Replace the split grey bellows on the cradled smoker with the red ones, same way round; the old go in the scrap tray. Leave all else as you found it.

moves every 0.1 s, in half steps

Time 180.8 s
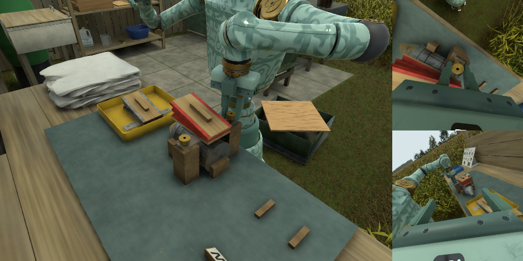C538 R464541493539522410408514464110e452581591 L527593390500600500584500446027e599542393

hold
hold
L500500500500452500510
L500500500501402502500
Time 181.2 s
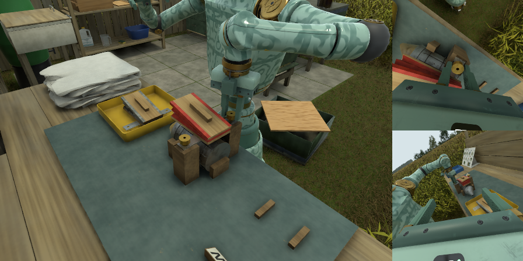C538 R464541493539522410408514464110e452581591 L527593390500600500590500456037e599542393

L501500502501382502500
L501498502500380500500
L500498500500380500500
L500500500501380502500
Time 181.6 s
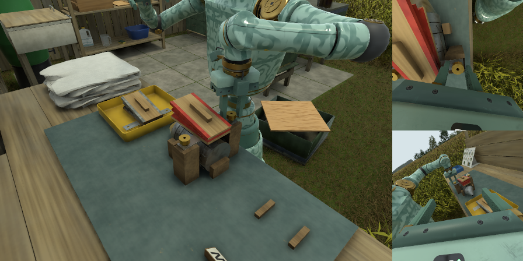C538 R464541493539522410408514464110e452581591 L527593390500600500591500542037e599542393

L500500500501382502500
L501498502500382500500
L500498500500380500500
L500500500501382502500
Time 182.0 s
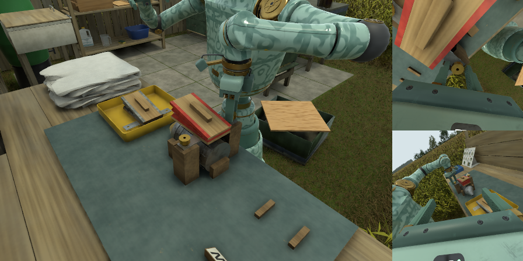C538 R463541493539522410408514464110e452581591 L527593390500600500525500597037e599542393

L500500500501382502500
L501498502500382500500
L501498502500380500500
L500500500501380502500
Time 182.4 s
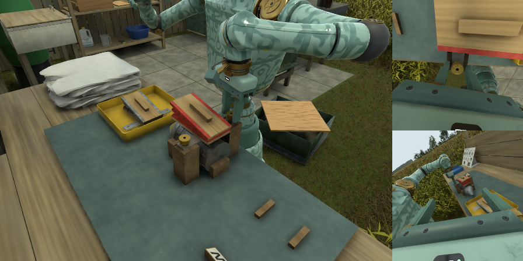C538 R463541493539522410408514464110e452581591 L527593390500600500442500581037e599542393

L500500500501380502500
L503500500503382500500
L501500502502382499500
L500498500500380500500
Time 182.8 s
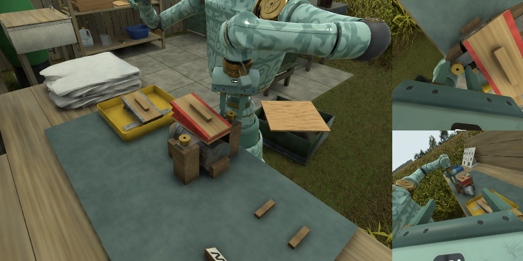C538 R464541493539522410408514464110e452581591 L527593390500600501400500506037e599542393

L500498500500380500500
L501500502500382500500
L501500502501382502500
L500500500501382502500
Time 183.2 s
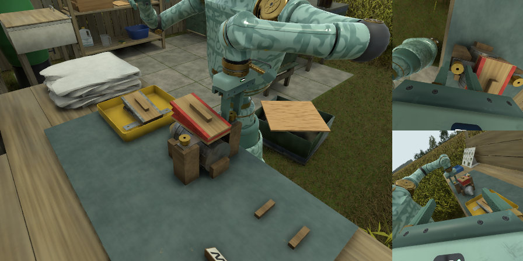C538 R463541493539522410408514464110e452581591 L527593390500600500432500426037e600542393

L500498500503382500500
L500498500502380499500
L500498500500380500500
L501500502500390500479
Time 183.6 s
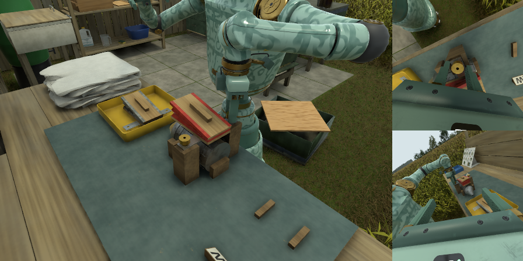C538 R463541493539522410408514464110e452581591 L526593390500600500514500401037e599542393

hold
L501500502501500502500
L501500502500556500500
L501500502500598500500
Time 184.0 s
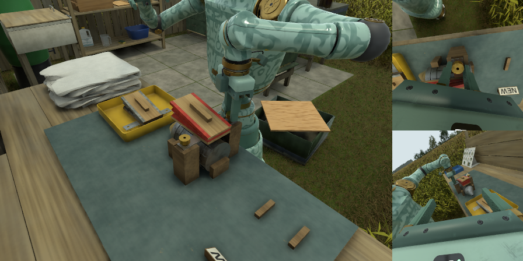C538 R463541493539522410408514464110e452581591 L527593390500600500523500403027e599542393

L503500500500616500500
L502500499499618498500
L502500499499616498500
L502500499498616501500
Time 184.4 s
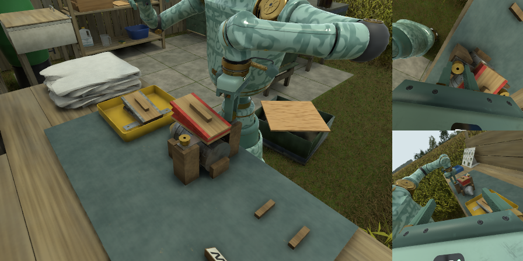C538 R463541494539522410408514464110e452581591 L527593390500600501441501419027e599542393

L502500499498618501500
L500500497497618500500
L500500497497618500500
L500500497498618501500
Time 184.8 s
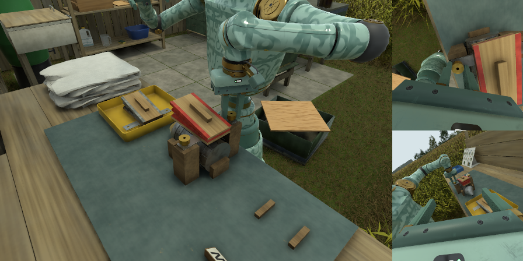C538 R464541494539522410408514464110e452581591 L527593390500600501400501494027e599542393

L499500498498616501500
L499500498498618501500
L499500498498618501500
L499500498498618501500
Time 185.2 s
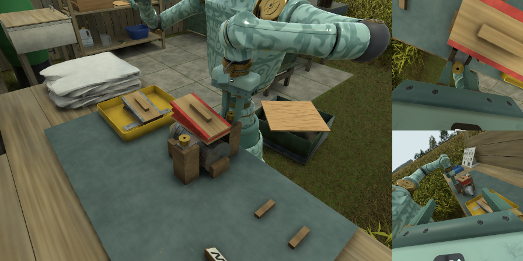C538 R464541493539522410408514464110e452581591 L527593390500600501431500572027e599542393

L497500500498616501500
L497500500498618501500
L498500501498618501500
L498500501498618501500
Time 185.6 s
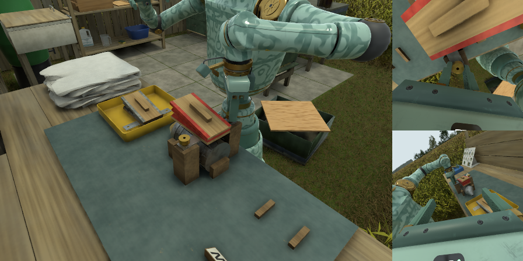C538 R464541493539522410408514464110e452581591 L527593390500600501510499599027e600542393

L497500500498618501500
L498500501498618501500
L498500501498618501500
L498500501497618500500
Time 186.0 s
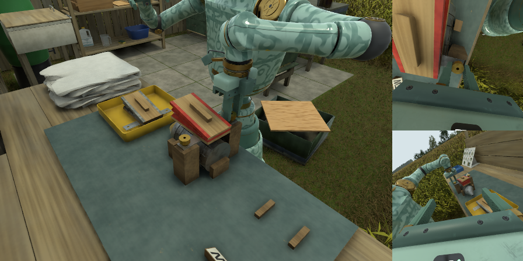C538 R464541493539522410408514464110e452581591 L527593390500600501583500556027e600541393

L498500501497618500500
L498500501500618500500
L500500503500618500500
L500500503500610500500
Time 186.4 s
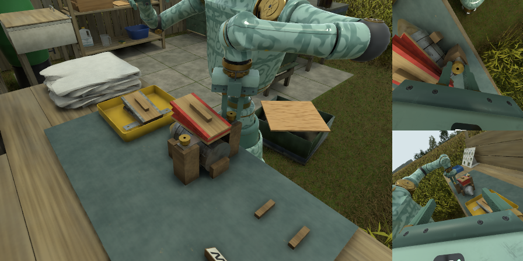C538 R463541493539522410408514464110e452581591 L527593389500600500596500473027e599542393

L500500503500570500500
L501500502500526500500
hold
hold
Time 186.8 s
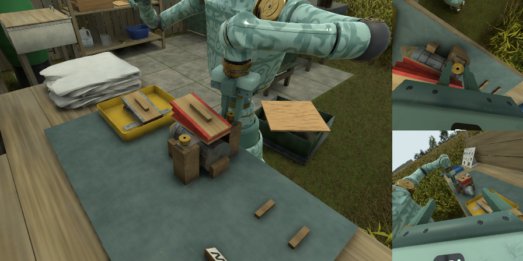C538 R463541493539522410408514464110e452581591 L527593390500600500583500444027e599542393

L501500502500454500510
L501500502500408500500
L500498500501390502500
L500498500501390502500
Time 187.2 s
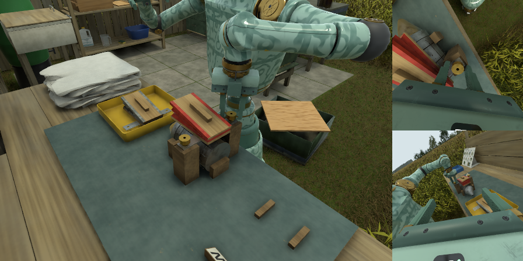C538 R463541493539522410408514464110e452581591 L527593390500600500600500494037e600542393

L500498500500390500500
L501500502500388500500
L500500500501388502500
L500500500501388502500
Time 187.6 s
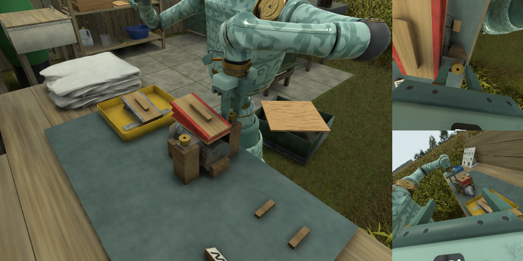C538 R463541493539522410408514464110e452581591 L527593390500600500572500569037e600542393

L500498500500390500500
L501498502500390500500
L501500502501390502500
L501500502501388502500
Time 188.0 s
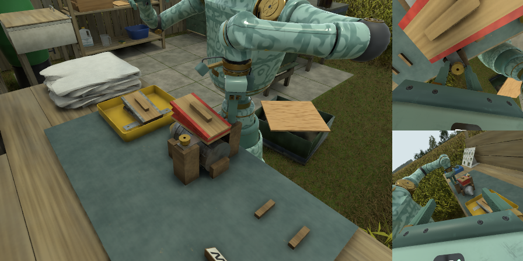C538 R463541493539522410408514464110e452581591 L527593390500600500498500600037e600542393

L500498500501390502500
L500498500500390500500
L500500500502390499500
L500500500503390500500
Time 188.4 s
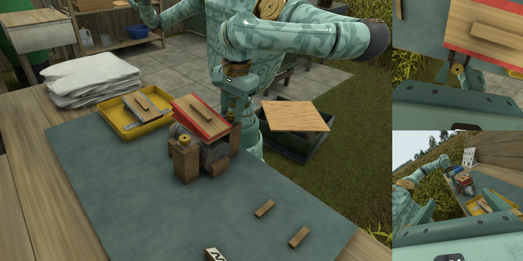C538 R463541493539522410408514464110e452581591 L527593390500600500426500567037e599542393

L501500502501388502500
L503500500500388500500
L503498500500390500500
L500498500500390500500
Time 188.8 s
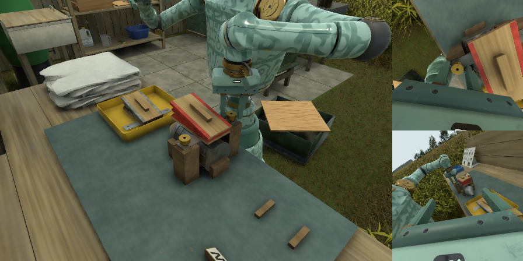C538 R464541493539522410408514464110e452581591 L527593390500600500400500491037e600541393

L500500500502388499500
L500500500503390500500
L501500502501390502500
L501500502500390500500
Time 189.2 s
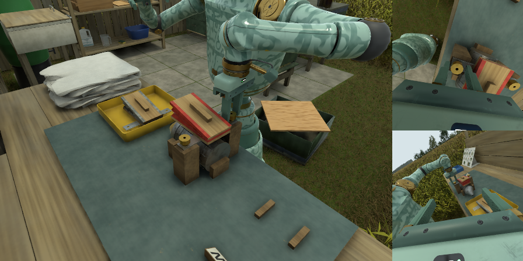C538 R463541493539522410408514464110e452581591 L527593390499600501439500421037e600541393

L501498502500388500500
L500498500500388500500
L500500500503388500500
L500500500503398500479
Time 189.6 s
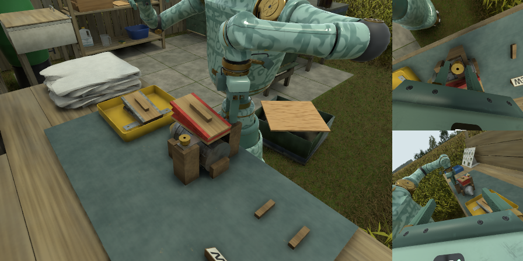C538 R463541493539522410408514464110e452581591 L527593390500600500517500401037e599542393

hold
L501498502500502500500
L501498502498554501500
L501498502498590501500
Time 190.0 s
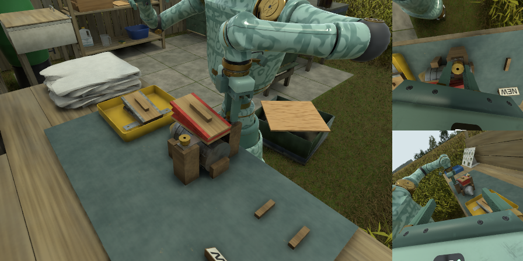C538 R463541493539522410408514464110e452581591 L527593390500600501524501403026e600542393

L501498502499606498500
L502498499497608500500
L502498499498608501500
L502498499497610500500
